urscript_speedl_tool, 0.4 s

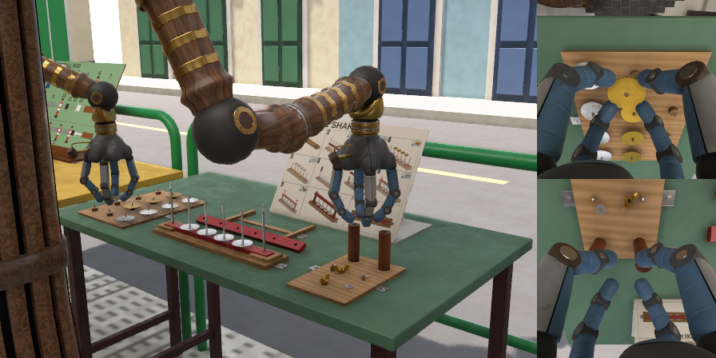R 201 407 1290, 0 100 0, -4 0 100, 39, tips 0 -30 179, 29 0 179, 0 29 179, -29 0 179. L -454 459 1680, 0 100 0, -100 0 -5, 45, tips 0 33 178, 32 0 178, 0 -32 178, -32 0 178. Base. Camera 520, 0 24 97, 100 2 0

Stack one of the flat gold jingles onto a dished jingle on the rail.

speedl(in_tool([-0.001, 0.000, 0.001, 0.00, 0.00, 0.00]), a=5) # right
rq_move(203) # right
set_thumb([0.000, 0.000, 0.000]) # right
set_index([0.000, 0.000, 0.000]) # right
set_middle([0.000, 0.000, 0.000]) # right
set_ring([0.000, 0.000, 0.000]) # right
speedl(in_tool([0.124, -0.157, -0.137, 0.00, 0.00, 0.00]), a=5) # left
rq_move(216) # left
set_thumb([0.000, 0.000, 0.000]) # left
set_index([0.000, 0.000, 0.000]) # left
set_middle([0.000, 0.000, 0.000]) # left
set_ring([0.000, 0.000, 0.000]) # left
set_base([0.000, 0.000, 0.000])
